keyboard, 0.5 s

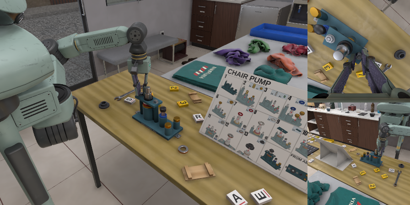R -65 464 817, 1 100 0, -98 1 21, 16. Base. Camera 598, -1 54 84, 100 2 0

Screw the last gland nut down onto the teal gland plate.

> d1 q16 x7
